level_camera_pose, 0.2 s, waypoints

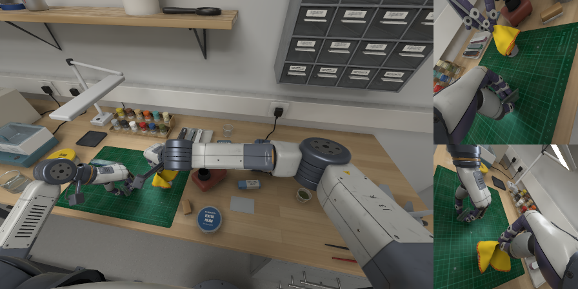R -205 466 340, -16 98 14, -73 -21 65, 0, tips 14 39 125, 22 48 125, 6 49 126, -12 47 121, -28 88 110. L -337 554 309, 0 100 0, -77 0 -64, 14, tips 15 -29 124, 21 -59 126, 4 -57 125, -13 -53 122, -27 -55 109. Camera 573, 0 71 70, 100 0 0
R449616335484598514427479565000t500500500i500500500m500500500r500500500l500500500 L416638327500600500423500436014t500500500i500500500m500500500r500500500l500500500

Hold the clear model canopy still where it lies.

R449617335485598513427481566001t506536482i497479490m499489495r500501501l500501500 L416639327500600500424500435000t501493498i500503499m500502499r500501500l500501500
